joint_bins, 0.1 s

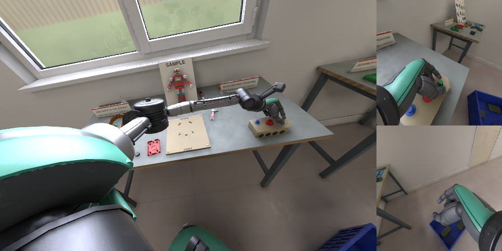R joints 45 99 -36 126 39 -74 145, 526 -469 193, 69 4 -72, 5 -100 0, 16, tips 15 25 124, 15 69 126, 7 43 74, -10 40 66, -21 39 60. L joints 78 36 -75 78 66 -31 63, 690 44 59, 6 -69 -72, -100 -9 0, 11, tips 15 -28 124, 15 -65 125, 6 -44 73, -10 -41 64, -22 -39 59. Torso joints 168. Base. Head 40 34. Camera 164 57 463, 49 53 -69, 63 -76 -14

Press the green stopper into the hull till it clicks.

128 128 128 128 128 128 128 41 128 128 128 128 128 128 128 128 128 128 128 128 128 128 128 128 130 129 133 125 126 132 29 128 128 128 128 128 128 128 128 128 128 128 128 128 128 128 128 128 128 128 128 128
